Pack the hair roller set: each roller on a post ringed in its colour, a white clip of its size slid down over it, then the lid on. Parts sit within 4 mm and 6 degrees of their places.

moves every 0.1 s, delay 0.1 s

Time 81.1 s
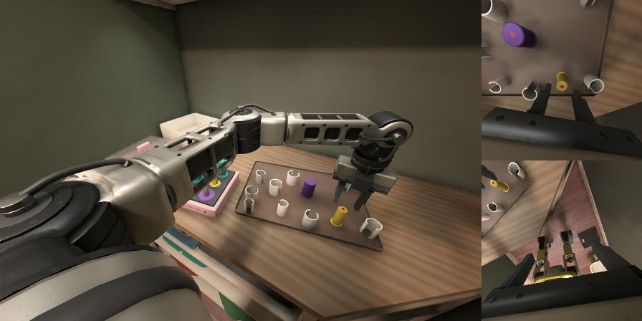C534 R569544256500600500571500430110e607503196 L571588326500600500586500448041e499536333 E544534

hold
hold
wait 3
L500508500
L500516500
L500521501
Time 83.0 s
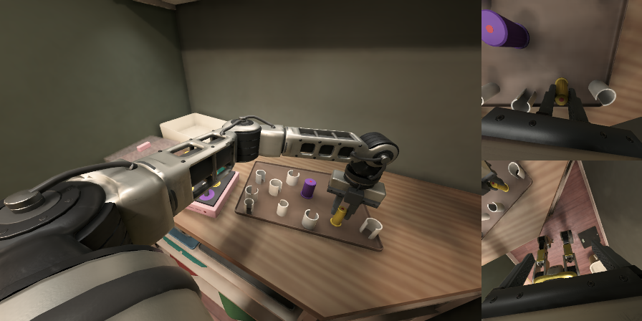C534 R569544256500600500571500430110e607503196 L571599326500600500585500448024e499541333 E544534

L500489500
L498479501
L489468503
L478462505
L465468507
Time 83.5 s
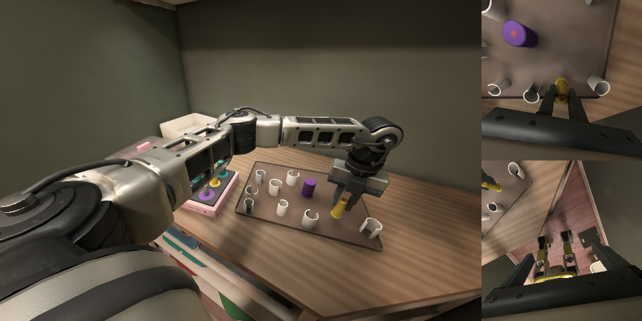C534 R569544256500600500571500430110e607503196 L566586327500600500585500448024e494535336 E544534

L455479509
L450486511
L448490511
L448491511
L448491511
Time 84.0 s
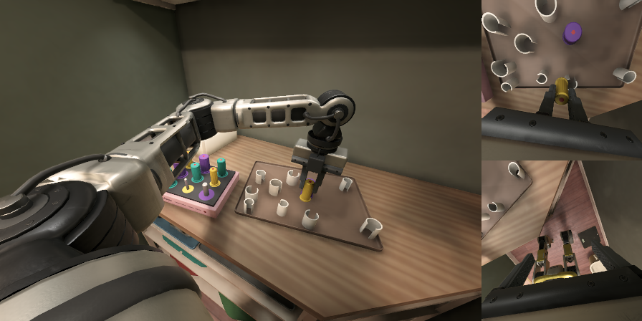C534 R569544256500600500571500430110e607503196 L539577333501600500585500448024e469533343 E544534

L448491511
L447491511
L447491511
L448491511
L448491511
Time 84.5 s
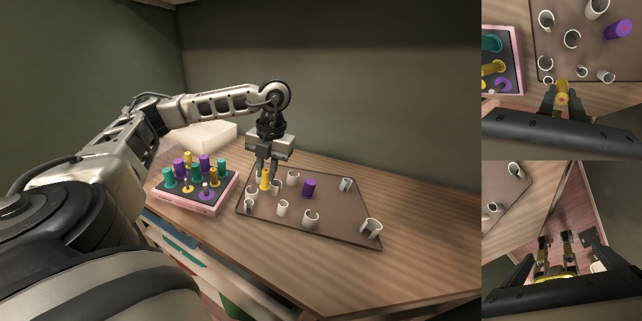C534 R569544256500600500571500430110e607503196 L511572339501600500585500448024e440533341 E544534

L449491511
L449491511
L448491511
L448491511
L449491511
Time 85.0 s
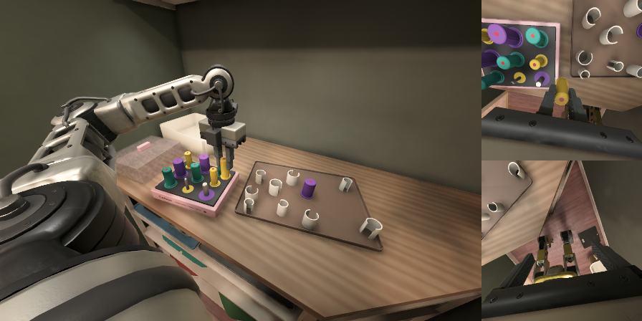C534 R569544256500600500571500430110e607503196 L482567345501600500585499448024e415533328 E544534

L449491512
L449493511
L454500509
L463508508e482505478
L478511505e489505487
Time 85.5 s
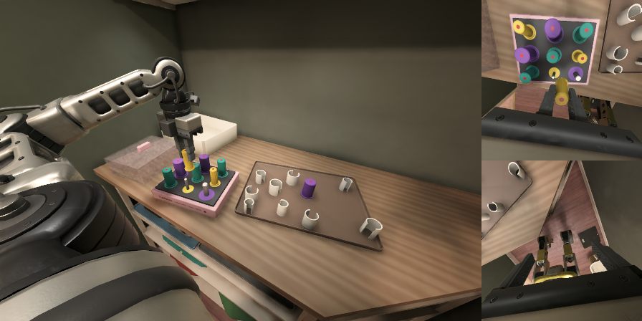C534 R569544256500600500571500430110e607503196 L456566351501600500585500448024e400534313 E544534

L491511502
L498507501
hold
hold
hold
hold
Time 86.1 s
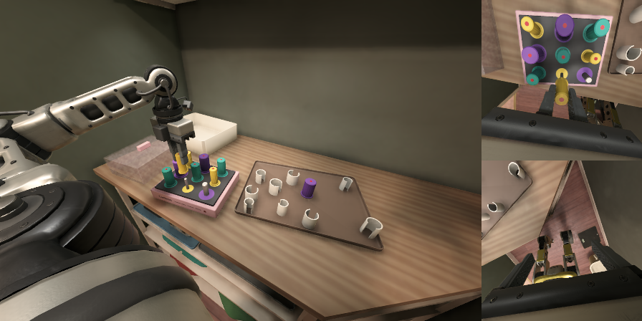C534 R569544256500600500571500430110e607502196 L454569351500600500585500448024e398535311 E544534

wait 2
L500507500
L500513500
L500516499
L500516499500500501500
L500518500
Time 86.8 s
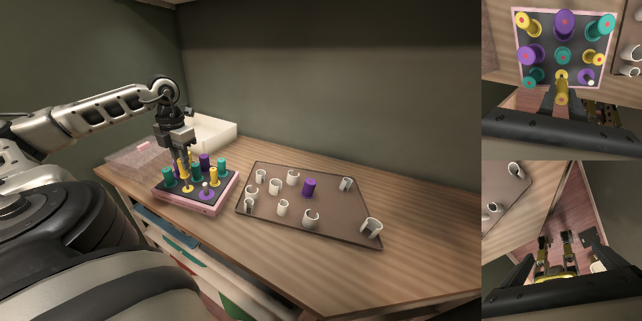C534 R569544256500600500571500430110e607502196 L454575351499600500585500448024e397534309 E544534

L500520500
L500521500
L500521500
L500517500
L500512500
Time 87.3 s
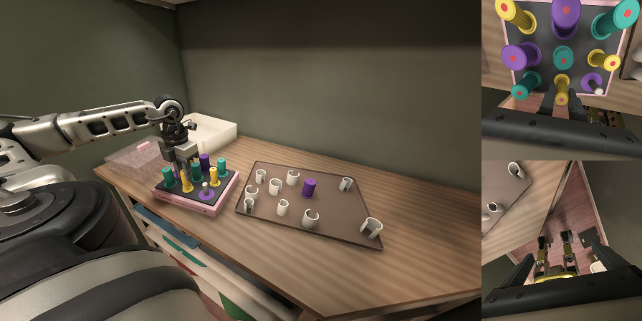C534 R569544256500600500571500430110e607502196 L454585351499600500585501448024e397534308 E544534

L500506500
L500502500
hold
hold
L500500500
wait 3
L500500500500500500510
hold
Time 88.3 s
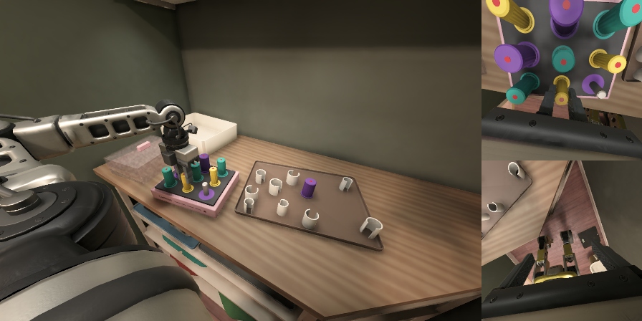C534 R569544256500600500571500430110e607502196 L454587351499600500585501448024e397534308 E544534

hold
hold
L500496500
L500487500
L502476500
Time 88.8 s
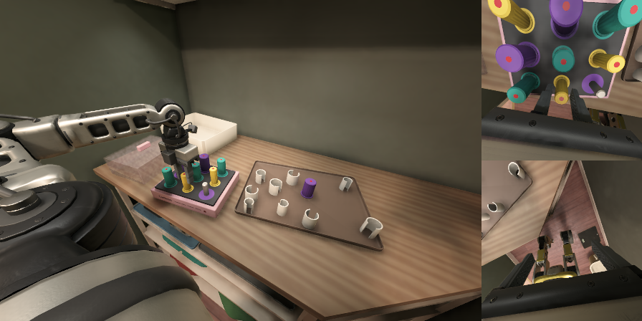C534 R569544256500600500571500430110e607502196 L454585351499600500585501448034e397534308 E544534

L507463501
L516461501
L533473501
L546487502499500500519
L552499502
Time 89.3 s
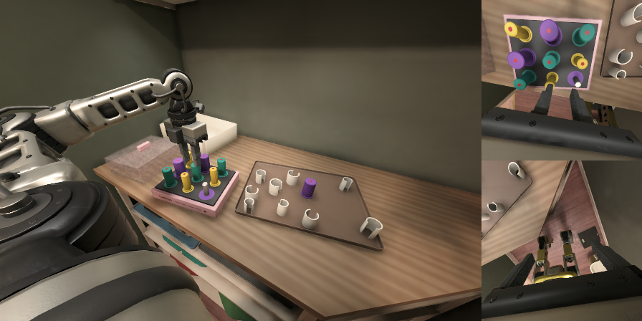C534 R569544256500600500571500430110e607502196 L468569352499600500585500448036e406534320 E544534

L553506502
L553509502
L553509502
Re500500500 L553508502e544499524
L553508502
